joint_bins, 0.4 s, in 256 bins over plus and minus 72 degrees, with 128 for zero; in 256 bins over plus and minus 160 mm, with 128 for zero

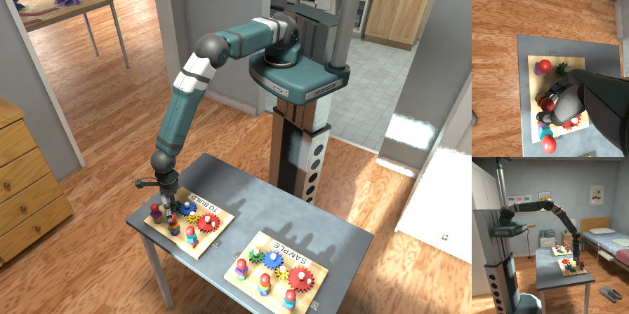R joints -12 76 69 36 128, 645 145 104, 25 54 -80, -35 -72 -60, 37, tips 15 18 125, 21 70 126, 4 71 126. Torso joints 858. Base. Camera 852 862 1020, -42 -61 -67, -82 57 -2

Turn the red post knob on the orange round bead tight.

130 136 109 138 36 93 128 131 128 128 126 128 128 128 128 128 128 128 128
